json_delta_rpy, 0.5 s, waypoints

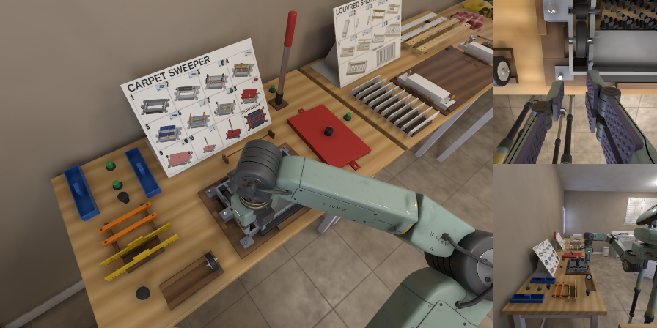R 589 -3 107, 0 0 -100, 34 -94 0, 25. Base. Camera 371 85 694, 55 -17 -82, -26 -96 2

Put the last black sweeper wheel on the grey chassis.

{"arm": {"position": {"x": -41.6, "y": 113.8, "z": -15.2}, "rotation": {"roll": 0.5, "pitch": -0.1, "yaw": 0.0}}}
